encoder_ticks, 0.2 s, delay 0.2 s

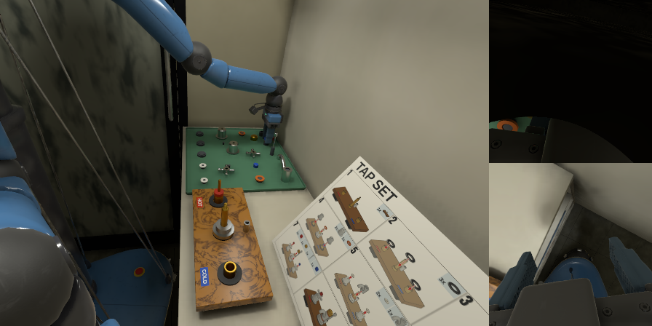R joints 43 -5 121 0 -102 0, 344 -463 132, 18 -16 -97, -68 -73 0, 94. L joints 20 38 42 0 -81 -9, 608 407 35, -1 0 -100, 19 -98 0, 30. Torso joints 792. Base. Camera 433 -507 511, 8 83 -56, 99 -2 11
2542,1991,3428,2053,888,2043,94,2275,2486,2531,2050,1122,1945,30,792,0,0,2048

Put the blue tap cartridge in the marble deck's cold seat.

2542,1991,3428,2053,888,2043,94,2275,2484,2540,2050,1116,1950,17,792,0,0,2048
